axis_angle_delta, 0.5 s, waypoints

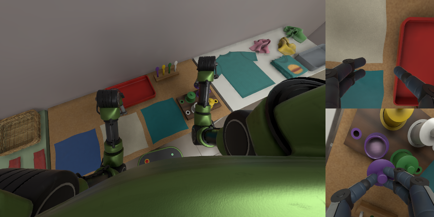R 505 -371 141, 1 1 -100, -70 71 0, 7, tips 0 -11 145, 12 14 147, -12 12 146. L 444 139 153, 0 0 -100, 100 9 0, 50, tips 0 34 146, 12 -33 146, -12 -33 146. Base. Camera 91 -16 795, 40 -10 -91, -25 -97 0

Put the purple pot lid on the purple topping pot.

right position: -2.4 -3.9 -2.2; rotation: -0.14 0.05 -0.99 2.9; gripper: 0.0; thumb: 0.0 0.9 -0.4; index: 0.0 -0.9 -0.4; middle: 0.0 -0.6 -0.3
left position: 0.0 0.0 0.0; gripper: 5.0; index: 0.0 0.0 0.0; middle: 0.0 0.0 0.0
base: 0.0 0.0 0.0
